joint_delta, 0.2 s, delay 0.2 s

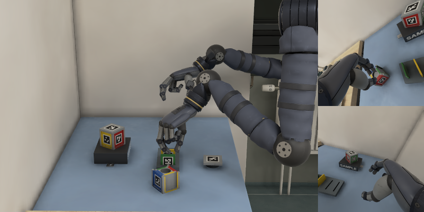R joints 15 23 -32 110 31 -53 31, 514 -33 151, 7 49 -87, 95 24 21, 63, tips 15 8 124, 23 86 125, 6 86 125, -10 40 66, -21 39 60. L joints -6 18 -16 127 -23 -99 52, 402 279 112, -3 12 -99, -76 -65 -5, 14, tips 15 -32 124, 24 -61 126, 6 -61 125, -10 -40 66, -21 -39 60. Torso joints 874. Camera -88 1504 718, 37 -86 -34, -92 -39 -1

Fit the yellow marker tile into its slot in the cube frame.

R500500500500500500500501t500500500i500500500m500500500r500500500l500500500 L513588449511615597366501t500500500i500500500m500500500r500500500l500500500
